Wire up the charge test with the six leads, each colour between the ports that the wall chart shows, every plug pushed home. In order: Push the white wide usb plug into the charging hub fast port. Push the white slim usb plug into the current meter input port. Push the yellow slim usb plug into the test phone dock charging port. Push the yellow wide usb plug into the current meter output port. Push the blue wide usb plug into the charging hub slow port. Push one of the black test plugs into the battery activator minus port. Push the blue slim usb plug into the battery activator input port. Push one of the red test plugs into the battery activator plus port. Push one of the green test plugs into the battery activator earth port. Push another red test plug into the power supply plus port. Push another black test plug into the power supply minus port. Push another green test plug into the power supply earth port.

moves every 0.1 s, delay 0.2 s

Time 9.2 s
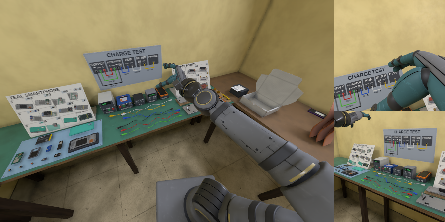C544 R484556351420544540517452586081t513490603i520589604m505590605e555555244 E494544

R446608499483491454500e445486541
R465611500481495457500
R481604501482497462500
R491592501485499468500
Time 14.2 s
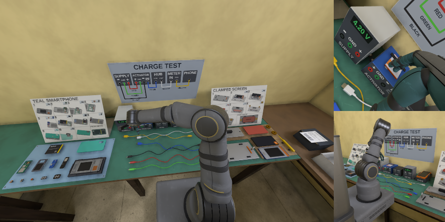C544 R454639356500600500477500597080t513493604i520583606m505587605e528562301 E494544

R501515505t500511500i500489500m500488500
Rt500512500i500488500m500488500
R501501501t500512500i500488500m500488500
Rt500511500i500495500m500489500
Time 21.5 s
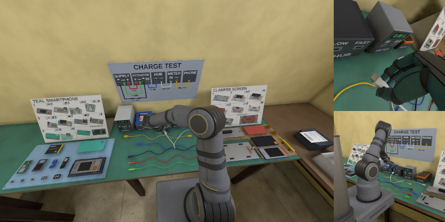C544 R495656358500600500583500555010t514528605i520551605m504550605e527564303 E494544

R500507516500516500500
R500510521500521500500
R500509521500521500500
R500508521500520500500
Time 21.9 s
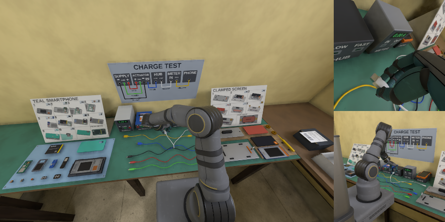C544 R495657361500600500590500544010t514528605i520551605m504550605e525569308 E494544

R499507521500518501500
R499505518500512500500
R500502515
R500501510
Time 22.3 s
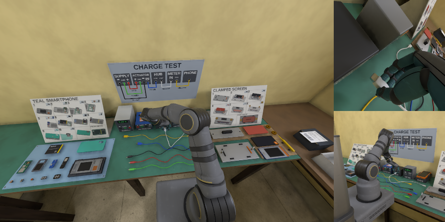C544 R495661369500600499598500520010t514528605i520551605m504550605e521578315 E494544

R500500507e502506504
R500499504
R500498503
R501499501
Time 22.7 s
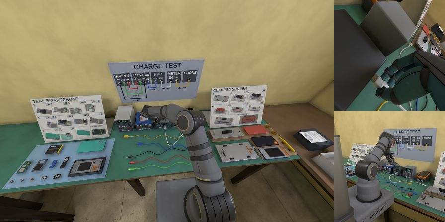C544 R495661373501600499598500518010t514528605i520551605m504550605e520580317 E494544

R501501501
R501500501
R499499501
hold
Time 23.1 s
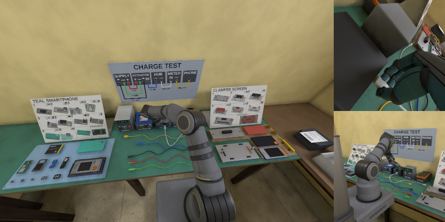C544 R495661373500600500598500518010t513528605i520551605m504550605e520581317 E494544

R500501501
R501501502
R500500503
R500499503
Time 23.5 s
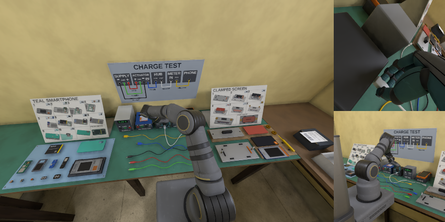C544 R494661373500600500598500518010t514528605i520551605m504550605e520581317 E494544

hold
hold
R499500504
R499500506
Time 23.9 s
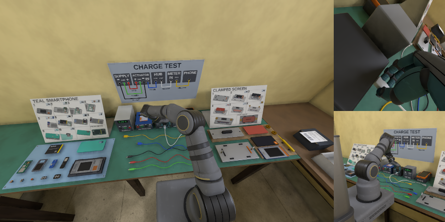C544 R494661374501600500598500518010t513528605i520551605m504550605e520581317 E494544

R498500508
R498500508
R498500509501500501500
R498500509
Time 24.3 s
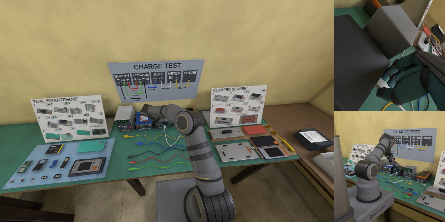C544 R494661375501600499598499518010t512528604i520551605m504550605e519582318 E494544

R498500507502500501500
R498500507503499501500t506527489
R498500507504499501500t506526488i499490496
Ri499492497
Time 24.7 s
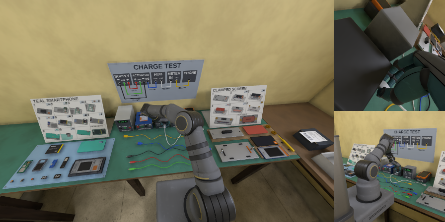C544 R494661376500600501599500517010t512528605i520551605m504550605e519583318 E494544

Rm500488494
R499499507502499501500
R500499505t507526488
R501499502
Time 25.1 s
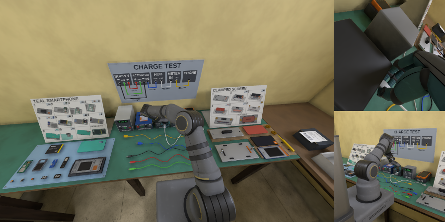C544 R494661377500600503599500517010t512529604i519553605m504551606e519582318 E494544

R501499500
R502499499500500500500
R502499499
Rt505526488
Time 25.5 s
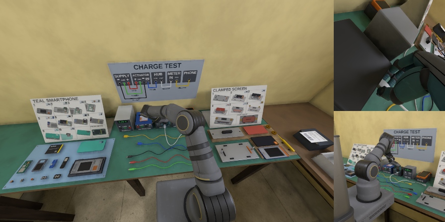C544 R494661375499600504598500518010t514529604i520553605m504551606e520581317 E494544

Rt504526488
Rt503526488i499491497
Rt502526488i499492497
Rt502520492i499494498m500490496
R501499501t501507498i499498500m500497499
Rt501499500i500501500m500501500
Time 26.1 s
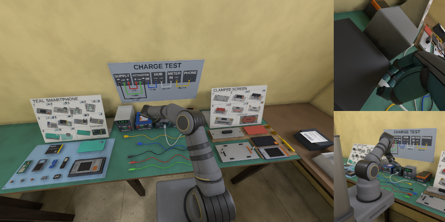C544 R494661375499600504598500518011t513528604i520553605m504551606e520580316 E494544

R501498500t501499500i500501500m500501500
R501497499t501499500i500502500m500502500
R501491496t501498500i500503500m500502500
R501485492t500497500i500504500m500504500
R502480483500499500500t500496500i500502500
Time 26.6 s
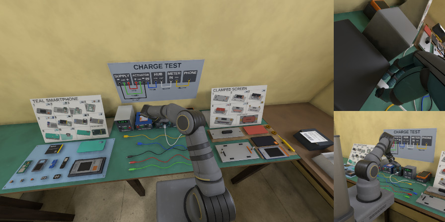C544 R494660375499600504598500518016t514526605i520555606m504553606e520580316 E494544

R503478474500497500500t499497500i500499500m501502500
R507481470500490500500i500499500
R513486470499483500500m501500499
R521491476499479499500t499500500m501500499e522470471
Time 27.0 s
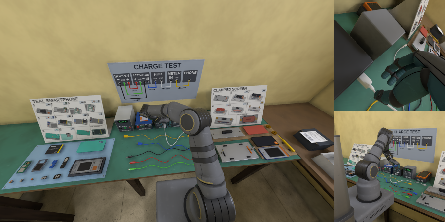C544 R495652367499600505597500523022t514522605i520556606m504556606e523570309 E494544

R528494482499478499500
R533497488499478499500
R535499492499478499500
R536499496499478499500
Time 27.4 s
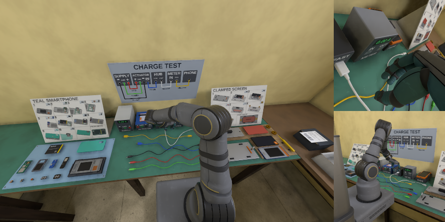C544 R504650359499600504587499549022t513522605i520556606m505556605e531559298 E494544

R536499498499478499500
R536499499499478499500
R536500500499478500500
R537500501500478500500
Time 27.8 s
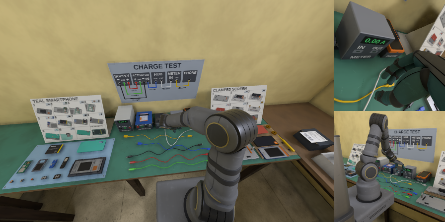C544 R518650358499600503570499572022t513522605i520556606m505556605e535553285 E494544

R537500502500478500500
R536499504500478500500
R535499507500478499500
R534500510499478499500
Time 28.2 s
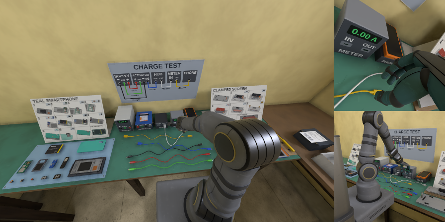C544 R531650358499600502546499589022t513522605i520556606m505556605e535551277 E494544

R533501513499478500500
R532501517499477500500
R531501520500477499500
R530501522500477499500
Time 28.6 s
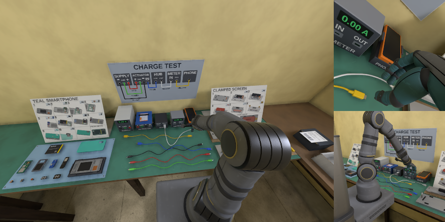C544 R543650363499600500519501598022t513522605i520556606m505556605e541551278 E494544

R530503521500477500500
R531507517501477500500e579539499
R532511513501478500500e572546496
R529513508501483499500e554543495
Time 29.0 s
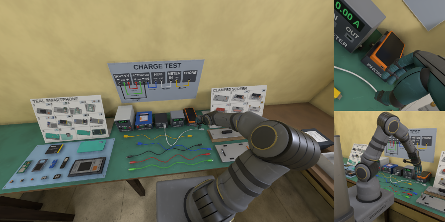C544 R554652370499600499489501599022t513522605i520556606m505556605e567561280 E494544

R524513505500489499500
R514510502500494499500
hold
hold
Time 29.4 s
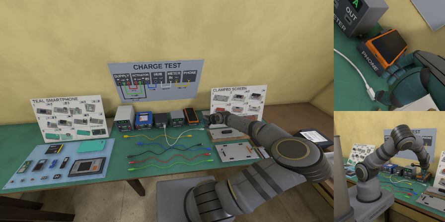C544 R563656372500600500472500596022t513522605i520556606m505556605e583574279 E494544

R500500500
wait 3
R499500500
R498500501
hold
hold
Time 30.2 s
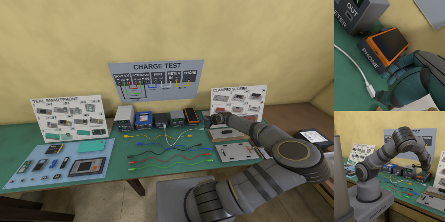C544 R563657372500600500472500596022t513522605i520556606m505556605e583574279 E494544

hold
R501507504500508500500
R501514507500515500500
R500519508500520500500
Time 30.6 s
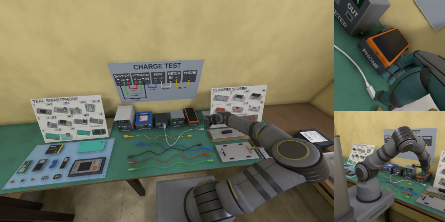C544 R563657373500600500473500596022t513522605i520556606m505556605e582573280 E494544

R501519508500520500500
R501518507500518500500
R501517505500514500500
R501514503501509499500
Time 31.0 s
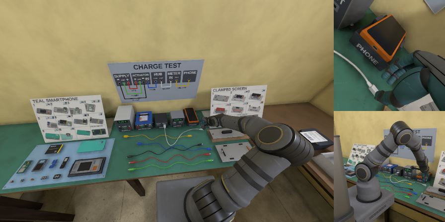C544 R563664375500600499496501600022t513522605i520556606m505556605e567566291 E494544

R501511502
R501506502
R501503502
R501500503
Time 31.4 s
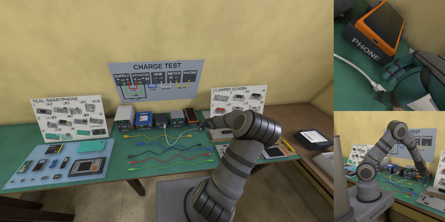C544 R564669377500600500507500600022t513522605i520556606m505556605e558565298 E494544

R500498504
R500497505
R500497504
R501498503
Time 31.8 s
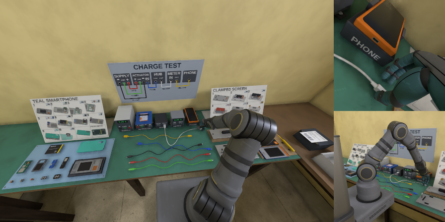C544 R564669378500600500507500600022t513522605i520556606m505556605e558565298 E494544

R501499503
hold
hold
hold
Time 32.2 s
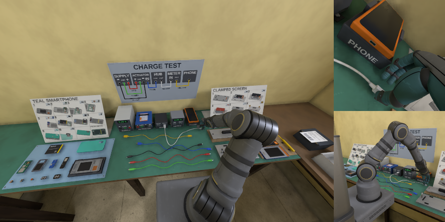C544 R564669379500600500507500600022t513522605i520556606m505556605e559566298 E494544

R500500496
R499501492
R499501489
R499501490
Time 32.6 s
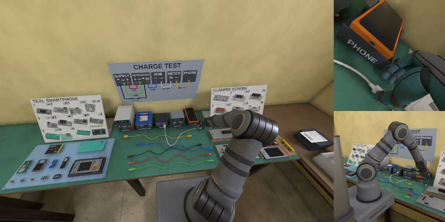C544 R564669378500600500507500600022t513522605i520556606m505556605e558565298 E494544

R500501491
R499500494
R499499495
R499498495
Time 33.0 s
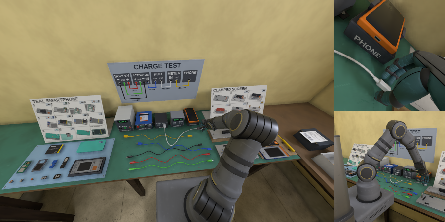C544 R564669375500600500507500600022t513522605i520556606m505556605e556563297 E494544

R500498496
R500498497
R500499498
hold
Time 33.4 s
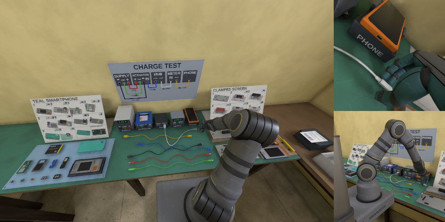C544 R563669373500600500507500600022t513522605i520556606m505556605e556562296 E494544

hold
hold
R501502504
R501504508
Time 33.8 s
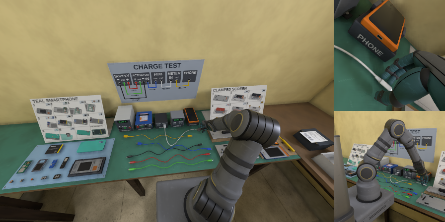C544 R563668372500600500507500600022t513522605i520556606m505556605e556562295 E494544

R501505509
R501504508
hold
R500500503
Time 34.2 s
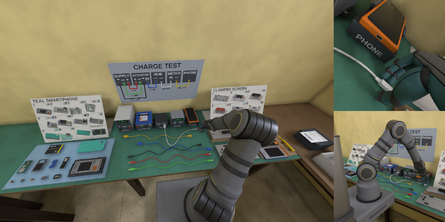C544 R564670375500600500507500600022t513522605i520556606m505556605e557564298 E494544

hold
hold
R500500500
Rt500503500i500496500m500498500
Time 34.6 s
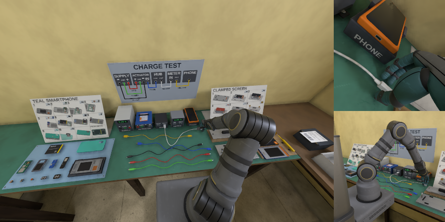C544 R564670376500600500507500600022t513522605i520556606m505556605e557565298 E494544

Rt500506500i500494500m500495500
Ri500494500
Rt500505500i500494500m500495500
Rt500505500i500494500m500495500
Rt500505500i500494500m500495500
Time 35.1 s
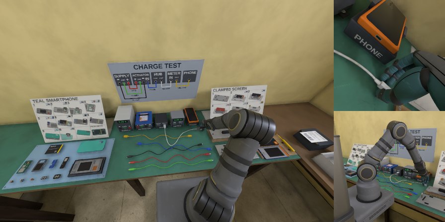C544 R564670376500600500507500600012t513527605i520551606m505552605e557564298 E494544

Rt500505500i500493499m500495500
Rt500504498i499496498m500499499
Rt501513495i498493497m500496497
Rt502521491i497491496m499492495
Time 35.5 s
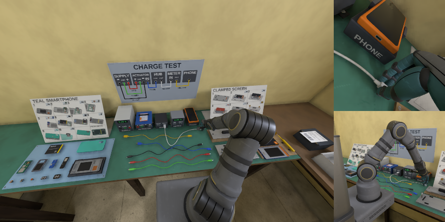C544 R564670376500600500507500600005t513530606i521546606m505548606e557564298 E494544

Rt503523490i497490495m499491495
Ri497489496
Rt504521491i497489495
Rm500491496
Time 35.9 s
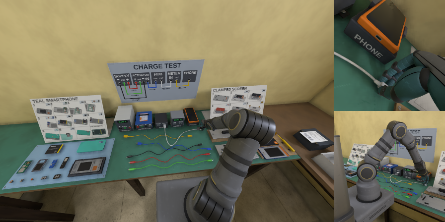C544 R564670376500600500507500600003t512532604i520546605m505548605e557565298 E494544

hold
hold
R501491498
R501482496499499501500
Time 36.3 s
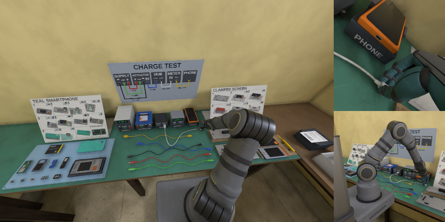C544 R564670376500600500507500600003t512532604i519546605m506548605e557565298 E494544

R504471492499497501500
R507466489500495500500
R516468485500489500500
R526474482500483500500
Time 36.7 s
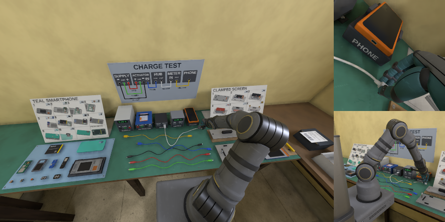C544 R564663374500600499505501600003t512532604i519546605m506548605e565563288 E494544

R537481480500479501500
R542489479500478501500
R541496480500480501500
R537499483500482501500e531546472
